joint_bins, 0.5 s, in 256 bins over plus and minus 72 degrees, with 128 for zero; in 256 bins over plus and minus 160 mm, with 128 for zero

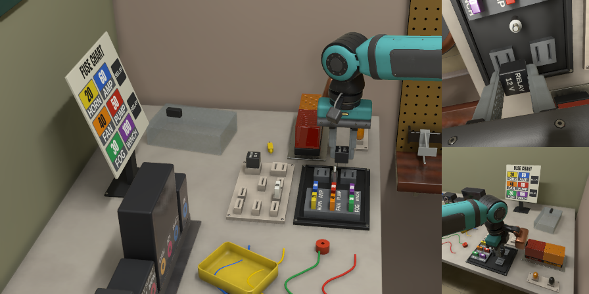R joints 20 -12 114 0 78 63, 500 -161 79, 0 0 -100, 99 12 0, 28. Base. Camera 334 1137 864, 28 -81 -51, -95 -30 -4

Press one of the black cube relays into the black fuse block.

128 128 130 128 126 128 43 128 128 128
